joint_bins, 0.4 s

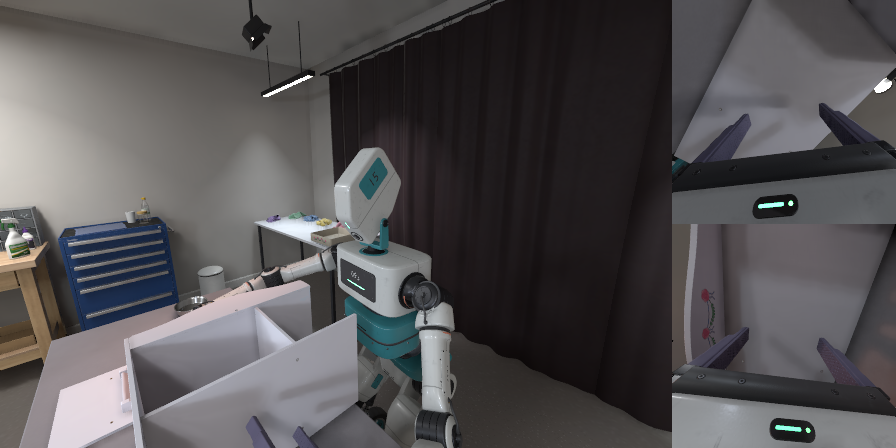R joints 72 28 -81 35 -10 92 -13, 577 -104 155, -14 99 0, 0 0 -100, 128. L joints 34 31 7 65 115 -100 -120, 526 250 155, 14 -99 0, 70 10 71, 128. Torso joints 223. Base. Camera 654 732 703, -50 -84 -22, -86 52 -3

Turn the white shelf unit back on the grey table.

126 130 129 146 127 112 130 255 126 121 125 138 124 137 132 255 128 128 128 128
